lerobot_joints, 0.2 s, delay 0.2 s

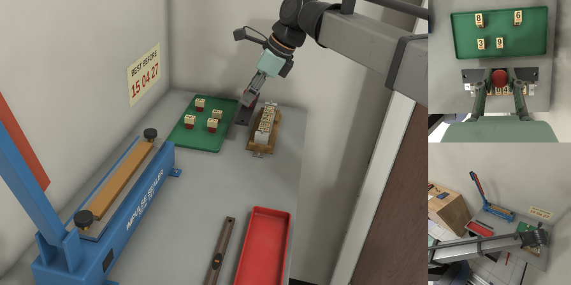R joints -38 90 167 167 20 -75 -55, 672 585 942, -1 41 -91, 100 1 0, 29. Torso joints 662. Base. Camera -166 467 1345, 82 19 -54, 26 -97 4
{"j1.pos": -38.2, "j2.pos": 89.8, "j3.pos": 166.9, "j4.pos": 166.9, "j5.pos": 19.7, "j6.pos": -75.4, "j7.pos": -54.8, "grip.pos": 31, "t1.pos": 662.1, "forward.pos": 0.0, "left.pos": 0.0, "turn_left.pos": 0.0}

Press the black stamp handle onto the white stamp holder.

{"j1.pos": -36.7, "j2.pos": 89.8, "j3.pos": 158.5, "j4.pos": 158.5, "j5.pos": 20.0, "j6.pos": -76.0, "j7.pos": -56.2, "grip.pos": 17, "t1.pos": 662.1, "forward.pos": 0.0, "left.pos": 0.0, "turn_left.pos": 0.0}
